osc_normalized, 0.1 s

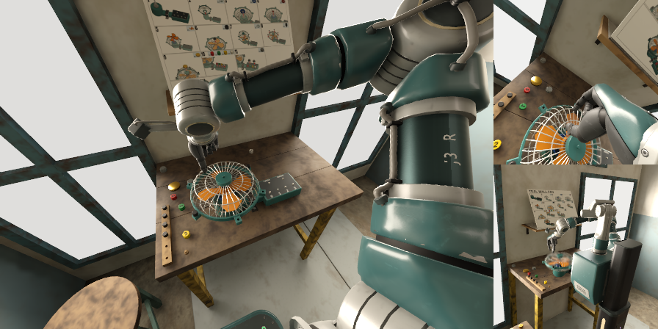R 451 -37 191, -2 0 -100, 100 -5 -2, 15, tips 15 26 124, 15 67 125, 6 43 74, -10 40 66, -21 39 59. Base. Head -21 43. Camera 70 -32 499, 71 -26 -66, -36 -93 -2

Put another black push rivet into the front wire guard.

[-0.055, 0.131, -0.059, -0.003, 0.000, -0.132, 0.70, 0.000, 0.000, 0.000, 0.000, 0.000, 0.000, 0.000, 0.000, 0.000, 0.000, 0.000, 0.000, 0.000, 0.000, 0.000, 0.000, 0.000, 0.000, 0.000, 0.000]
